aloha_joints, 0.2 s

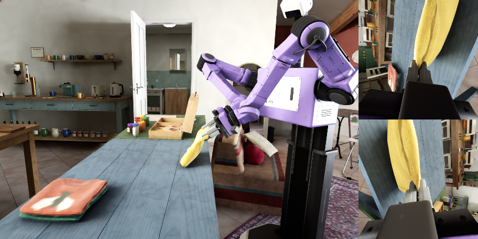R joints 118 29 48 141 -102 -113 90, 448 -138 942, 78 -27 -56, 50 -28 82, 8. L joints 135 2 33 122 -5 39 -128, 515 -19 940, 65 -52 -56, -49 28 -82, 7. Torso joints 733. Base. Camera 1021 829 1197, -40 -90 -19, -91 41 0
[2.358, 0.042, 0.582, 2.121, -0.093, 0.687, -2.238, 0.07, 2.055, 0.511, 0.840, 2.459, -1.786, -1.965, 1.577, 0.08, 0.733, 0.000, 0.000, 0.000]

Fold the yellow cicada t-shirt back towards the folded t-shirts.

[2.421, 0.017, 0.588, 2.085, 0.014, 0.553, -2.206, 0.05, 2.091, 0.591, 0.873, 2.462, -1.779, -1.889, 1.452, 0.07, 0.733, 0.000, 0.000, 0.000]
